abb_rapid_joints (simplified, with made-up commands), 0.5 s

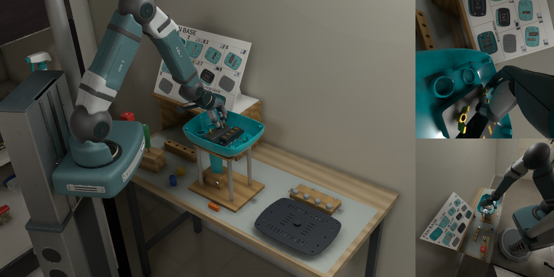R joints -55 31 127 -19 -34, 353 404 251, 36 -8 -93, 14 99 -3, 2, tips 18 34 107, 19 57 107, 7 45 66. Torso joints 716. Base. Camera 659 -1098 1194, -20 82 -54, 98 19 -7
MoveAbsJ [-54.8,31.5,126.8,-18.8,-34.5], v10, fine, tool0;
g_MoveTo 1.8;
Set_thumb [18.0,33.7,106.9];
Set_index [18.6,56.6,107.2];
Set_middle [6.7,44.6,66.1];
Set_torso [715.7];
Set_base [0.0,0.0,0.0];

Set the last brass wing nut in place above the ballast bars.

MoveAbsJ [-54.8,31.3,126.9,-18.7,-34.5], v10, fine, tool0;
g_MoveTo 7.5;
Set_thumb [18.1,28.6,108.3];
Set_index [18.1,60.9,107.2];
Set_middle [6.7,44.6,64.9];
